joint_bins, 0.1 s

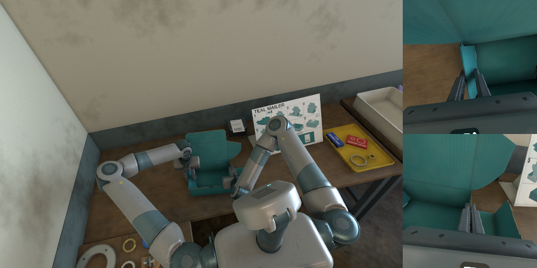R joints 99 3 -128 131 -149 105 -37, 569 -28 61, 88 -7 -48, -8 -100 -1, 2. L joints 105 40 -113 111 96 -74 61, 563 204 59, 0 0 -100, -13 -99 0, 24. Torso joints 598. Base. Camera -151 153 1101, 71 -5 -71, -17 -98 -11

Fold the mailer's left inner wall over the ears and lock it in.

128 128 128 128 128 128 128 1 128 128 128 128 128 128 127 33 128 128 128 128
